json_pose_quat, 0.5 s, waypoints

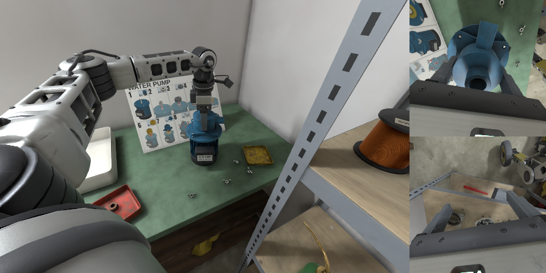R 13 -457 46, 0 0 -100, 0 100 0, 110. L 497 374 190, 0 0 -100, -77 -64 0, 80. Base. Head 39 39. Camera 107 54 519, 60 49 -63, 63 -78 0
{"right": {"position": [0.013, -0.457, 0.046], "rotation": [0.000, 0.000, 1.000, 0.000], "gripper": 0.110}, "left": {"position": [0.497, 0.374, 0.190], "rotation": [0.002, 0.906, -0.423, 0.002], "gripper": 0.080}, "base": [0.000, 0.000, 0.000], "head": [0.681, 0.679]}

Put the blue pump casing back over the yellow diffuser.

{"left": {"position": [0.497, 0.374, 0.183], "rotation": [0.001, 0.906, -0.423, 0.002], "gripper": 0.100}}
